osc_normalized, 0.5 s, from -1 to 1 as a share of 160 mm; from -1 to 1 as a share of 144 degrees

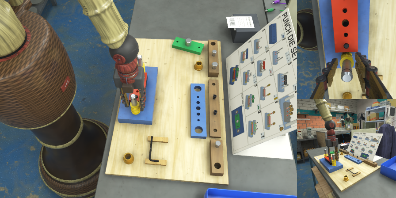R 480 -8 966, 0 -1 -100, 98 18 0, 44. Base. Camera 713 -472 1774, -19 51 -84, 96 28 -5

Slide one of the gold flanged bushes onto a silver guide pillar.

[0.017, -0.103, 0.164, 0.002, -0.001, -0.007, 0.33, 0.000, 0.000, 0.000]
